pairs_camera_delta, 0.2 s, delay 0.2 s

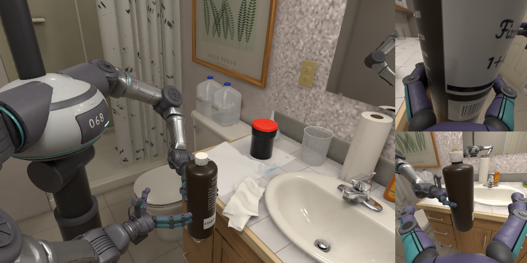R -61 153 565, 66 -34 67, 75 31 -58, 83, tips 0 -65 86, 8 64 87, -8 64 87. L 9 163 672, 36 43 -83, -93 16 -32, 70, tips 0 41 96, 8 -40 97, -8 -40 97. Camera 654, 1 -89 -46

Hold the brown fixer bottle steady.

R: position x=+0 y=+0 z=+0 thumb thumb_x=+0 thumb_y=+0 thumb_z=+0 index index_x=+0 index_y=+1 index_z=+0 middle middle_x=+0 middle_y=+1 middle_z=+0 | L: position x=-6 y=+2 z=-11 rotation rx=+0.0 ry=+1.7 rz=+0.9 grip=-14 thumb thumb_x=+0 thumb_y=-43 thumb_z=-8 index index_x=+0 index_y=+36 index_z=-5 middle middle_x=+0 middle_y=+36 middle_z=-5
